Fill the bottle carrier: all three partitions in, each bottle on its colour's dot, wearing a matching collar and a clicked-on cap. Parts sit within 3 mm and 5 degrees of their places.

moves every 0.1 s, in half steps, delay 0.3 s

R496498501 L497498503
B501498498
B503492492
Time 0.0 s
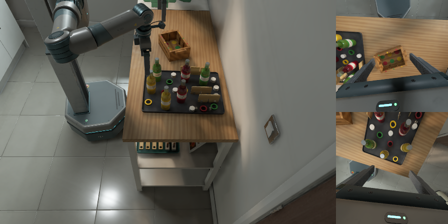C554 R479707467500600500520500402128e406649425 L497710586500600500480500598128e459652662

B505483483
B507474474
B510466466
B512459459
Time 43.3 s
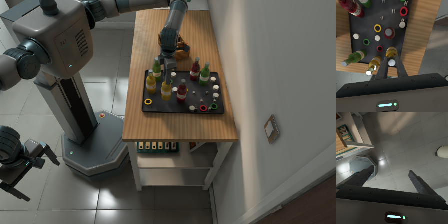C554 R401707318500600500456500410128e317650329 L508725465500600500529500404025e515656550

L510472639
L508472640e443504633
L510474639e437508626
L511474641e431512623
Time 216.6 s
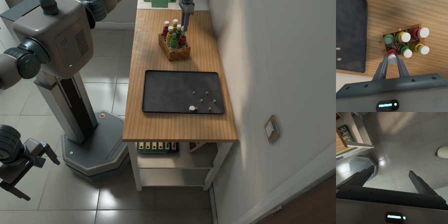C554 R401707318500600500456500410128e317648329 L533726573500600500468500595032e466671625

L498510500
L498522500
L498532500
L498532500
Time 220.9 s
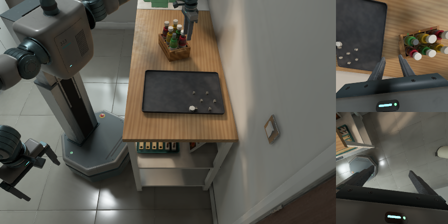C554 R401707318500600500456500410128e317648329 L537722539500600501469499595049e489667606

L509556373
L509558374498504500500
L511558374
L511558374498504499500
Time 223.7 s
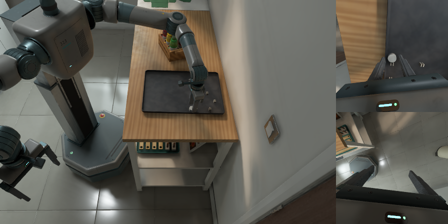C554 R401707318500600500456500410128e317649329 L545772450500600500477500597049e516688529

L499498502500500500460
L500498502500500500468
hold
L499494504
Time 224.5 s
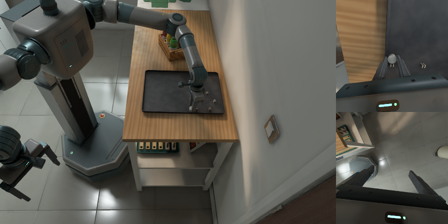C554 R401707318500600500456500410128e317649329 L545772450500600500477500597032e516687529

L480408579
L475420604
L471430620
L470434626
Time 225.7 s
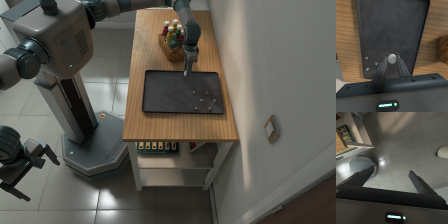C554 R401707318500600500456500410128e317649329 L534736497501600499477501597032e507669579

L468438627
L468436627
L468436627
L468436627
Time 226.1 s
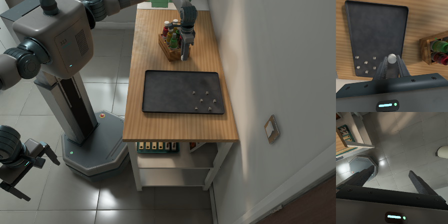C554 R401707318500600500456500410128e317648329 L530727516501600499477501597032e496666597

L469438629
L469442629
L469466631
L469496629
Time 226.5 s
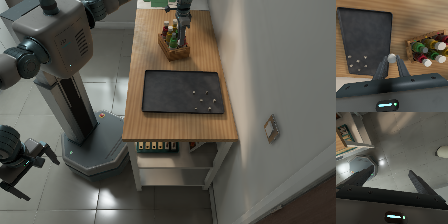C554 R401707318500600500456500410128e317648329 L525715539501600499477501597032e483666612

L471536612
L478564588
L486570555
L492562529
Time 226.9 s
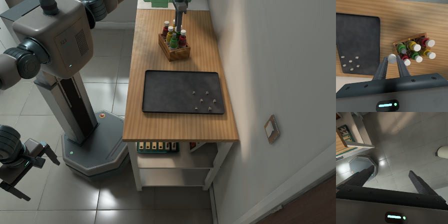C554 R401707318500600500456500410128e317648329 L521712558500600499477501597032e468669624

L496538511
L497518503
hold
hold
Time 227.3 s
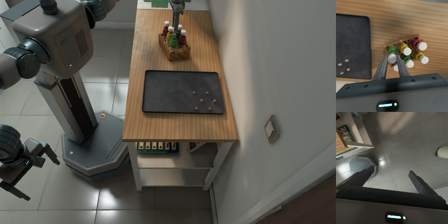C554 R401707318500600500456500410128e317648329 L519724567500600500477500597032e461671628

hold
hold
L498510500
L498522499
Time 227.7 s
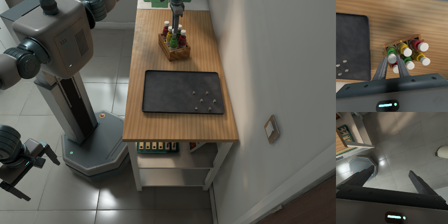C554 R401707318500600500456500410128e317648329 L518724567500600500477500597032e461671628

L496532499
L496532501
L496528501
L498524500
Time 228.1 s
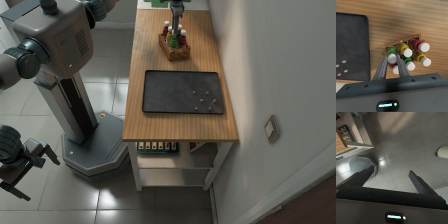C554 R401707318500600500456500410128e317648329 L518728567500600500477500597032e460671628

L498518500
L499522502
hold
L499518502
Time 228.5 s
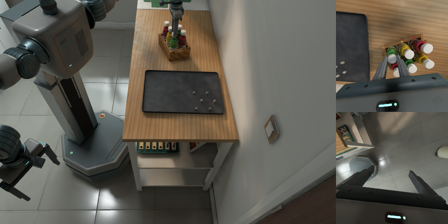C554 R400707318500600500456500410128e317648329 L518731567501600500477500597032e460671628

L499506502
L499494502
L499488502
L498486500
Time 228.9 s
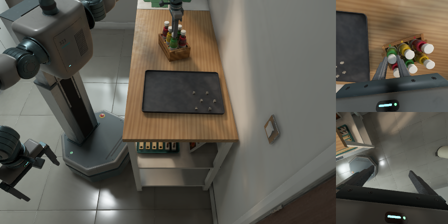C554 R400707318500600500456500410128e317648329 L518731567500600500477500597032e460671628

L496484501
hold
hold
hold
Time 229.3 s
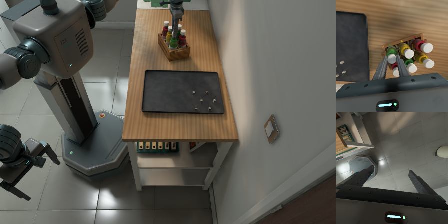C554 R401706318500600500456500410128e317648329 L518730567500600500477500597032e460671628

hold
L500498500
L500500500
L498504500
L498508500500500500511
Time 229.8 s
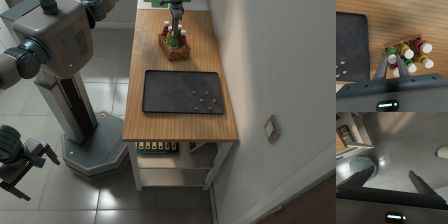C554 R401707318500600500456500410128e317648329 L518730567500600500477500597032e460671628

hold
L499504502
hold
L499498502
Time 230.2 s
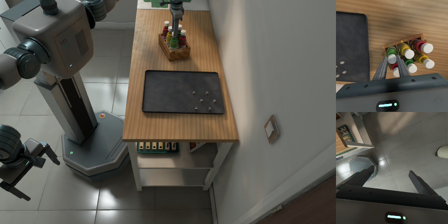C554 R401707318500600500456500410128e317648329 L518731567500600500477500597043e460671628

L498480500
L494458499
L484432492
L465416484
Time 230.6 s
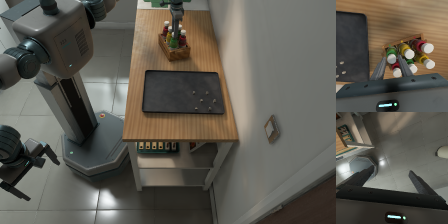C554 R401707318500600500456500410128e317648329 L518731567500600500477500597043e460671628

L439418469
L416430456
L399448448
L392458443
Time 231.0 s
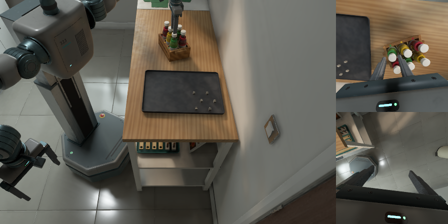C554 R401707318500600500456500410128e317648329 L514718565500600500477500597043e460670628

L394468445
L404472451
L423480461
L442484471
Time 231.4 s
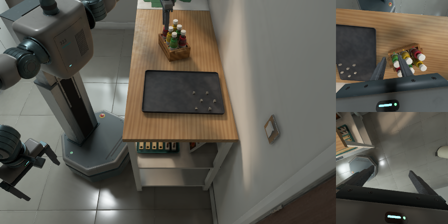C554 R401707318500600500456500410128e317648329 L499711557501600500477500597043e461669628

L465490484
hold
hold
L496500501
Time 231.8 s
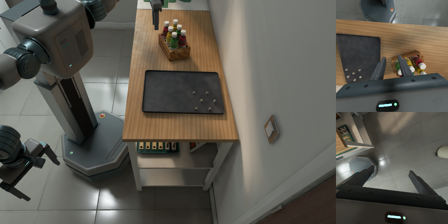C554 R401707318500600500456500410128e317648329 L487708550501600500477500597043e463668626

hold
hold
hold
hold
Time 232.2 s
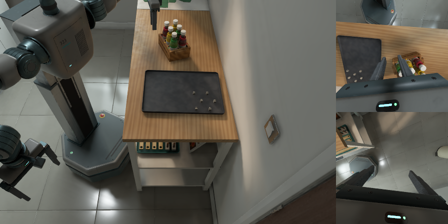C554 R401707318500600500456500410128e317648329 L486707550500600500477500597043e463668626

hold
hold
hold
hold
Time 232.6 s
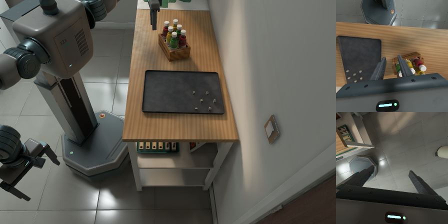C554 R401707318500600500456500410128e317648329 L486708550500600500477500597043e463668626

hold
hold
hold
hold
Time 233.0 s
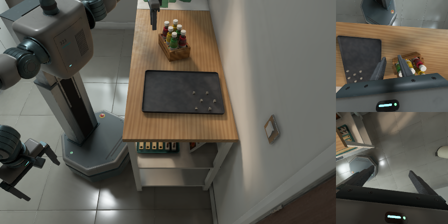C554 R401707318500600500456500410128e317648329 L486708550500600500477500597043e463668626

done
